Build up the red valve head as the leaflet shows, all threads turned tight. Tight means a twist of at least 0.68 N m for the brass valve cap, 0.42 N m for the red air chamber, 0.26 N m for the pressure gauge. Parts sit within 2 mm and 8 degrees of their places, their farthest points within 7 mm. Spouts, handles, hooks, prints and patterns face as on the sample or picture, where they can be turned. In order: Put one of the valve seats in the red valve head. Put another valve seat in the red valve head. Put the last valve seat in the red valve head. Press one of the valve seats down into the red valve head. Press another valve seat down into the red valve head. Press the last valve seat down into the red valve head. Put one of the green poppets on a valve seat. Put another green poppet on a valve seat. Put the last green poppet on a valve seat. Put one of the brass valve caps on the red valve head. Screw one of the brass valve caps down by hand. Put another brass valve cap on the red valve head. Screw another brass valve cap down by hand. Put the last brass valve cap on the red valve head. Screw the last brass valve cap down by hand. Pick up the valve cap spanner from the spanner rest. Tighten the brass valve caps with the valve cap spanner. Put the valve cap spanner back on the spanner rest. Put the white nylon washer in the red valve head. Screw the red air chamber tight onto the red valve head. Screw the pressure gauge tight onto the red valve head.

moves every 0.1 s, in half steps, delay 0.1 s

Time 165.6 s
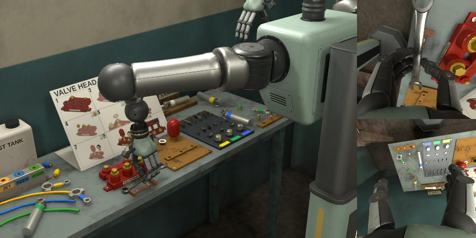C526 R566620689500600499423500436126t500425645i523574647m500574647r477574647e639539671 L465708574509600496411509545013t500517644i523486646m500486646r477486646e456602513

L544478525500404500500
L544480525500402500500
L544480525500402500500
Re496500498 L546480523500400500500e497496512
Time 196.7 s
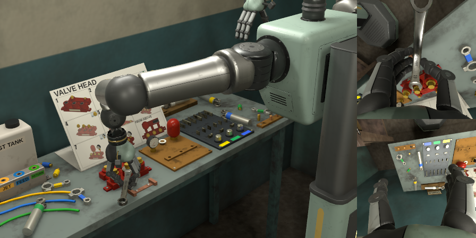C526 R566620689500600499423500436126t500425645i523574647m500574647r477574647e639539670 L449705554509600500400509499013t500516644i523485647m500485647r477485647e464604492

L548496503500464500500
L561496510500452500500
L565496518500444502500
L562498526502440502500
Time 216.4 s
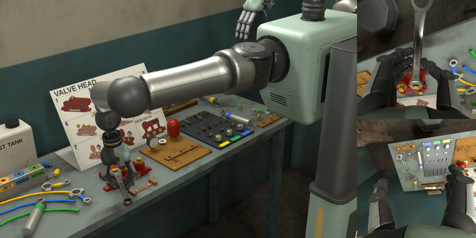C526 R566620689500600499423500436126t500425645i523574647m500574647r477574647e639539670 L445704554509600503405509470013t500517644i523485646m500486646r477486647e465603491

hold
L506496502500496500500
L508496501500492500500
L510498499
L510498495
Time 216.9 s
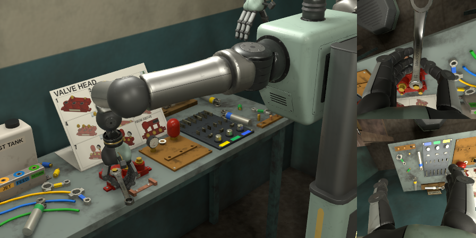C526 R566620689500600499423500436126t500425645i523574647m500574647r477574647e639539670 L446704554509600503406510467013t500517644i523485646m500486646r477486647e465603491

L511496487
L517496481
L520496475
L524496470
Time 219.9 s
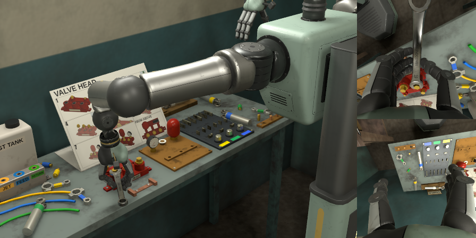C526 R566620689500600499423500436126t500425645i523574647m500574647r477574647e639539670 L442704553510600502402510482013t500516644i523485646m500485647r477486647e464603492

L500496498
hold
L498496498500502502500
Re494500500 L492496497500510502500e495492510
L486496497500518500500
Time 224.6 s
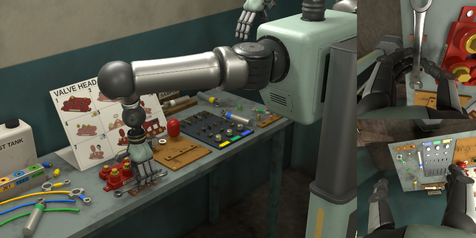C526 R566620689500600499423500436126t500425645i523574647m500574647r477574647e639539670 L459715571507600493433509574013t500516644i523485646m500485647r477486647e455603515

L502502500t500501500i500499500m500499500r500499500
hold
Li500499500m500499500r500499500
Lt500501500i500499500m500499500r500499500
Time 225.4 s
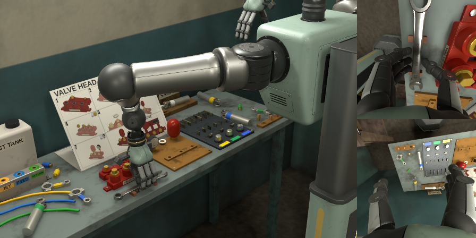C526 R566620689500600499423500436126t500425645i523574647m500574647r477574647e639539670 L459716571507600494433509574024t500522644i523480647m500480647r477480647e455604515

Lm500499500
L502494500
L502484500
L502474498
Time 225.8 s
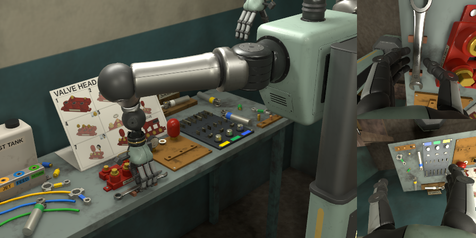C526 R566620689500600499423500436126t500425645i523574647m500574647r477574647e639539670 L459714571507600494433509574028t500524645i523478647m500478647r477478647e455603514

L502464500
L504456506
L508446528500500502500t500503500i500496500m500497500r500496500
L514440557t500505500i500495500m500495500r500495500
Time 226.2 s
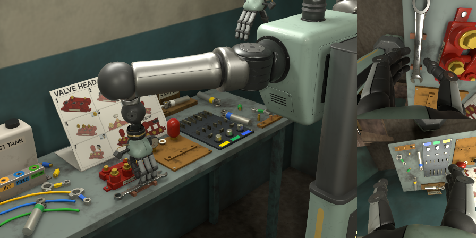C526 R566620689500600500423500436126t500425645i523574647m500574647r477574647e639539670 L459707572507600494433509574028t500524645i523478647m500478647r477478647e456601513

L520450583
L521470597500498500500
L521484605502498502500
L523486605e497484604
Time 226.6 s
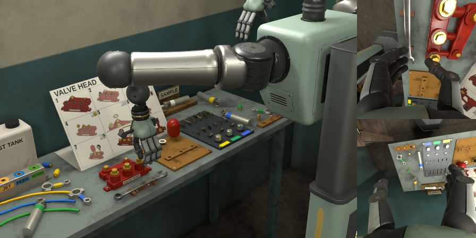C526 R566620689500600499423500436126t500425645i523574647m500574647r477574647e639539670 L462698590506600495432508573037t500528645i523474647m500473647r477474647e453597531

L523486605
L523486603502498502500
L525488601e519490601
L521484603e527478604
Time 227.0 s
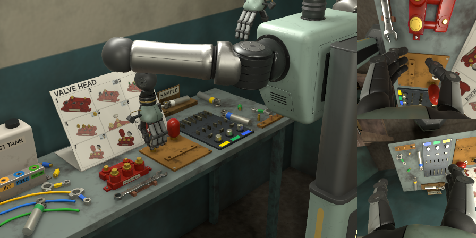C526 R566620689500600500423500436126t500425645i523574647m500574647r477574647e639539670 L467696613505600495432507573038t500529645i523473647m500473647r477473647e455594554

L519488601502500502500e533482600
L521494603
L520518589502498502500
L517548573
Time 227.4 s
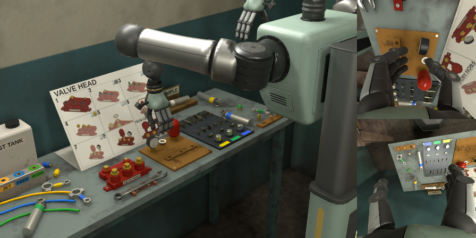C526 R566620689500600499423500436126t500425645i523574647m500574647r477574647e639539670 L470694636504600496431505573038t500529645i523473647m500473647r477473647e463593574

L509562543
L503552518
L500532502
L500512496
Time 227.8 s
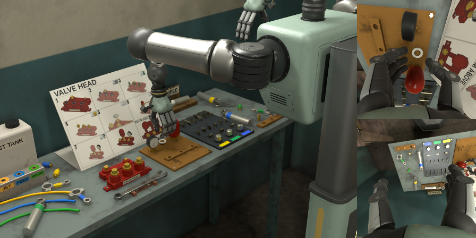C526 R566620689500600499423500436126t500425645i523574647m500574647r477574647e640539670 L472706644503600496431505572038t500529645i523473647m500473647r477473647e467601582

hold
hold
hold
hold
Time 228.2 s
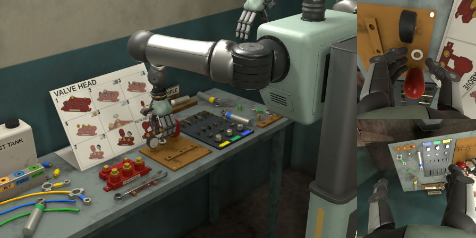C526 R567620689500600499423500436126t500425645i523574647m500574647r477574647e640539670 L472707644503600496431505572038t500529645i523473647m500473647r477473647e467601582

hold
L498498496
hold
hold
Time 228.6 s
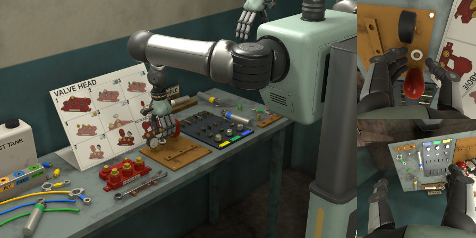C526 R566620689500600499423500436126t500425645i523574647m500574647r477574647e640539670 L471707644503600497431505572038t500529645i523473647m500473647r477473647e467601582

hold
L502516500
L504532500
L504534498
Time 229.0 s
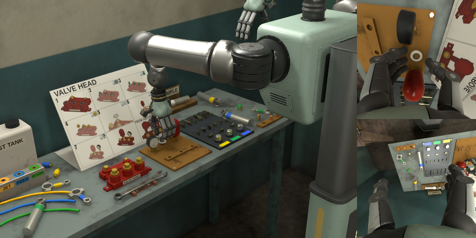C526 R567620689500600499423500436126t500425645i523574647m500574647r477574647e640539670 L472710644503600497431505572038t500529645i523473647m500473647r477473647e467603583

L502526496t500497500i500502500m500503500r500503500
L500514498t500494500i500505500m500506500r500506500
L500506498i500506500
L502500498t500497500i500502500m500502500r500501500
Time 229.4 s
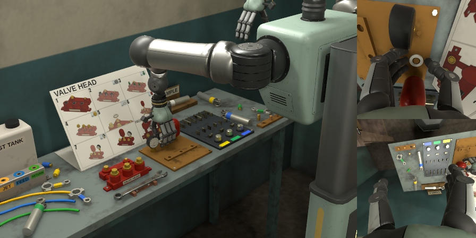C526 R566620689500600499423500436126t500425645i523574647m500574647r477574647e640539670 L472715644503600496431505572029t500524645i523478647m500478647r477478647e468606583

Lt500495498i500502499m500503499r500503499
Lt500495498i500502499m500503499r500503499
Lm500504499
hold
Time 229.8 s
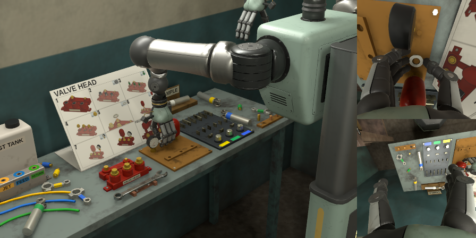C526 R566620689500600499423500436126t500425645i523574647m500574647r477574647e640539670 L472715644503600496431505572027t500522644i523480646m500478647r477481646e468606583

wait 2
L500496498t500497500
L500492498
L502486498
L502482498
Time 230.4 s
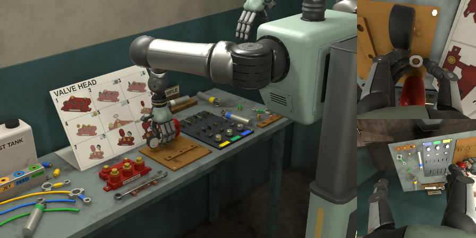C526 R566620689500600499423500436126t500425645i523574647m500574647r477574647e640539670 L472713644503600497431505572027t500522645i523480646m500478647r477481646e468605583

L502470498
L500452496
L495428490
L487416479
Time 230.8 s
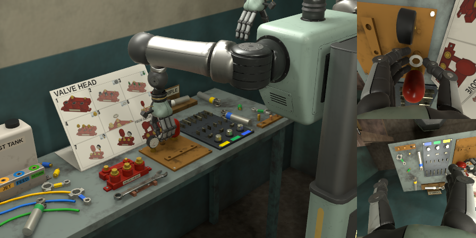C526 R566620689500600499423500436126t500425645i523574647m500574647r477574647e640539670 L471703644503600497431505572027t500522645i523480646m500478647r477481646e466599580

L465434456e477456453
L447468433e472474442
L434494422e469490432
L432510420500498500500e473500434
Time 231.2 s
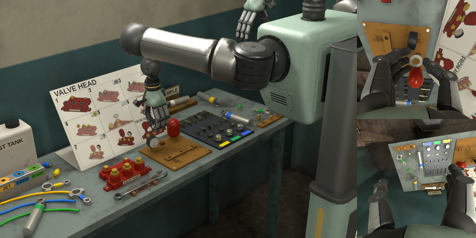C526 R567620689500600499423499436126t500425645i523574647m500574647r477574647e640539670 L463694634503600497431504572027t500522645i523480646m500478647r477481646e460592567

L432516418
L434514420500498500500
L434514420
L432514420
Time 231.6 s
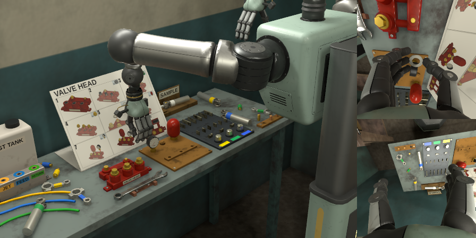C526 R566620689500600499423500436126t500425645i523574647m500574647r477574647e639539670 L449698616504600497430505571027t500522645i523480646m500478647r477481646e455594552

L434514422
L432516420500498500500
L434514420
L441514426498498502500i500501500m500505499r500501500e497502462
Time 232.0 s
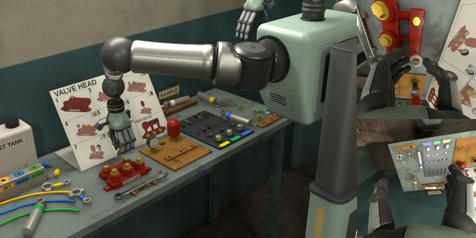C526 R566620689500600499423500436126t500425645i523574647m500574647r477574647e639539670 L434702599504600498429505571027t500522645i523480646m500478647r477481646e453596539

L458518449
L478520473
L495514488500500500500
hold
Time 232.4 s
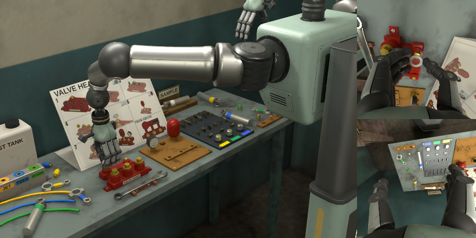C526 R566620689500600499423500436126t500425645i523574647m500574647r477574647e639539670 L426706590504600497429505570026t500522645i523481646m500478647r477482646e453597535

hold
hold
hold
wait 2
L504498502
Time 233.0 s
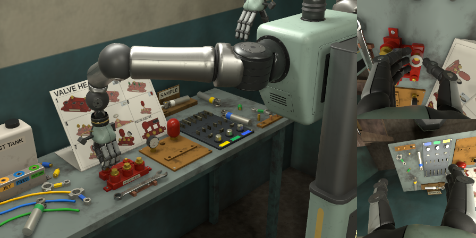C526 R566620689500600499423500436126t500425645i523574647m500574647r477574647e639539670 L426706590503600497429504570026t500522645i523481646m500478647r477482646e453597535

hold
hold
hold
L500504496
L498510494
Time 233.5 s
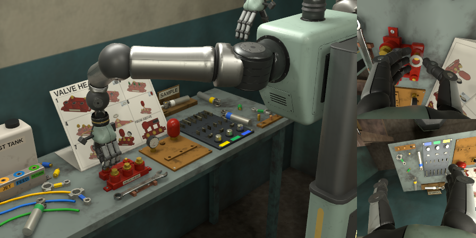C526 R566620689500600499423500436126t500425645i523574647m500574647r477574647e639539670 L426706590503600497429504570026t500522645i523481646m500478647r477482646e453597535

L498512496
L500510500m500504499
L502510500t500499500m500501500
L502510500t500501500m500499500
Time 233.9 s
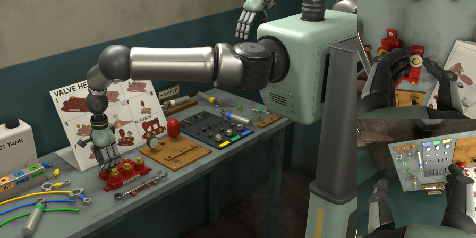C526 R566620689500600499423500436126t500425645i523574647m500574647r477574647e639539670 L425709590504600497429504570027t500522645i523481646m500478647r477482646e453599536

Li500499500r500499500
L502502498t500501500i500498500m500499500r500498500
Lt500502500m500499500
Lt500504500i500496500m500497500r500496500
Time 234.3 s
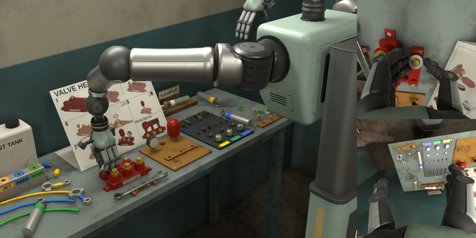C526 R566620689500600499423500436126t500425645i523574647m500574647r477574647e639539670 L425711589503600497429504570029t500523645i523480646m500476647r477481646e453599537

Lt500505500i500494501m500496500r500493501
L504494500
L504484500m500499499r500495500
L502476500
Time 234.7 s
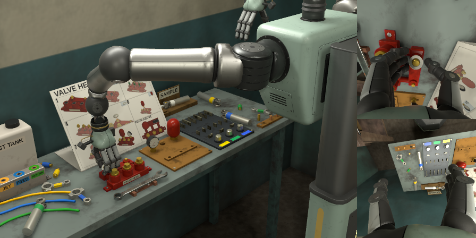C526 R566620689500600499423500436126t500425645i523574647m500574647r477574647e639539670 L425710589503600497429504570037t500527645i523474647m500473647r477475647e453599536

L502470500t500501500
L502470500
L504480498
hold
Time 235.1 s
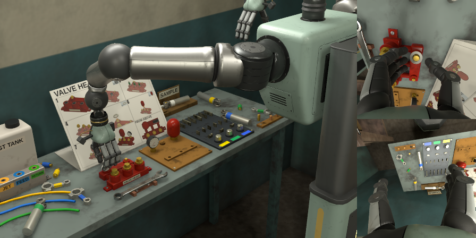C526 R566620689500600499423500436126t500425645i523574647m500574647r477574647e639539670 L425704590503600497429504570037t500528645i523474647m500473646r477473646e453596534

L502496500
hold
L502498500500502500500
L502496498498518498500
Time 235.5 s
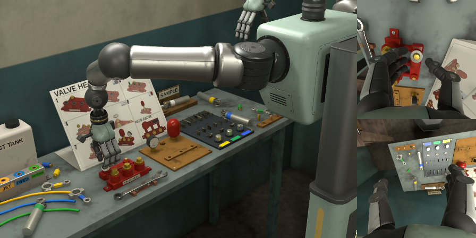C526 R566620689500600499423500436126t500425645i523574647m500574647r477574647e639539670 L425704590504600497429504570037t500528645i523474647m500473646r477473646e453596535

L502494496498538498500
L502490496496562498500e501500518
L504490496494580496500e499502516
L502488496494586496500
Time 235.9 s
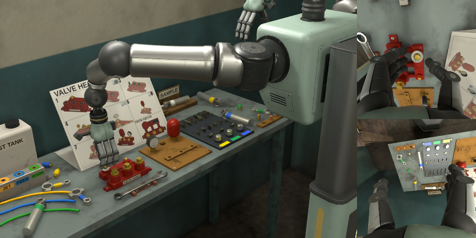C526 R566620689500600499423500436126t500425645i523574647m500574647r477574647e639539670 L425703589504600494458507590037t500528645i523474647m500473646r477473646e453596537

L502488496492588499500
L504490496492590501500
L504492496494586502500e500496506
L502498496494568502500
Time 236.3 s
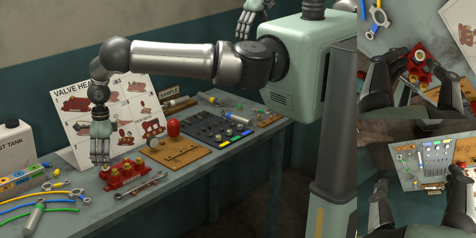C526 R566620689500600499423500436126t500425645i523574647m500574647r477574647e639539671 L425701588498599488522512597037t500528645i523474647m500473646r477473646e453593539

L502506494496546502500
L502510496498524500500
L502512500
L502512500
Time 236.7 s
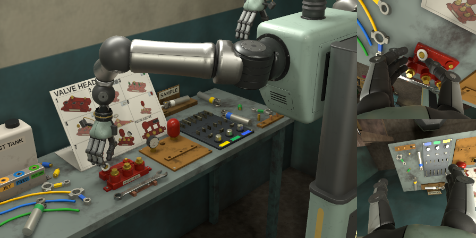C526 R566620689500600499423500436126t500425645i523574647m500574647r477574647e639539671 L425703587494599487549514586037t500528645i523474647m500473646r477473646e453594539

L502512500e500514502
L504512498e498520498
Re494502502 L504508498e498520500
L502492498
